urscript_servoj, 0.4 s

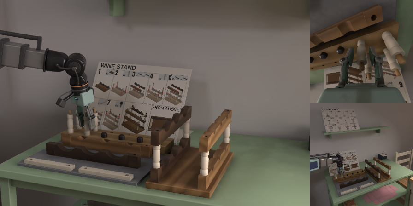R joints -25 81 51 47 9 -73 132, 564 276 882, 6 20 -98, -94 33 1, 40. Torso joints 707. Camera 1332 -1122 1336, -33 92 -23, 94 34 1
servoj([-0.4332, 1.4058, 0.051, 0.047, 0.1620, -1.2661, 2.3064])
rq_move(150)
set_torso([0.707])

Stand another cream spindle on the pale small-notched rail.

servoj([-0.4364, 1.4023, 0.051, 0.047, 0.1539, -1.2617, 2.3014])
rq_move(255)
